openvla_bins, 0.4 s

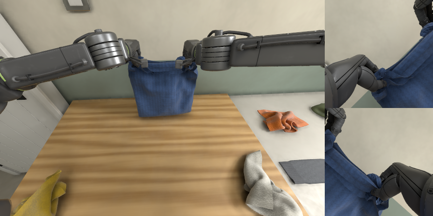R 86 -177 472, -7 22 97, -11 -97 21, 7, tips 13 22 105, 17 42 105, 2 41 107, -11 39 102, -23 40 92. L -91 -179 473, 7 22 97, -11 97 -21, 6, tips 13 -23 105, 18 -41 105, 5 -41 107, -11 -39 102, -23 -40 92. Base. Head 0 46. Camera 650, 0 -70 -72

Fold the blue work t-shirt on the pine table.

127 106 111 144 126 129 0 128 128 128 128 128 128 128 128 128 128 128 128 128 128 128 129 107 111 146 131 128 0 128 128 128 128 128 128 128 128 128 128 128 128 128 128 128 128 128 128 128 128
